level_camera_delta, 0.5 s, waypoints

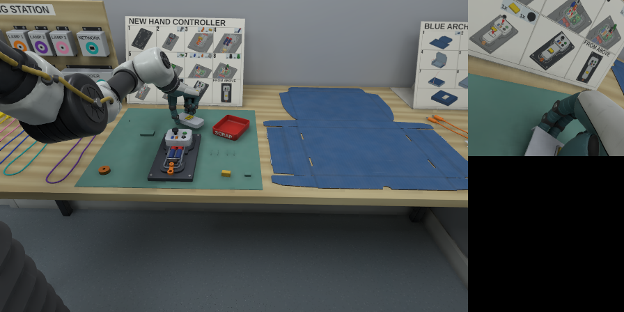R -156 432 783, 0 100 -1, 52 1 85, 37, tips 15 19 124, 23 71 125, 6 71 125, -10 43 56, -22 41 51. Base. Camera 458, 1 60 80, 100 -1 0

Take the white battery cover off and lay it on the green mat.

R500515500501500500485t502523495i499490498m499489497r500500500l500500500 B500500500
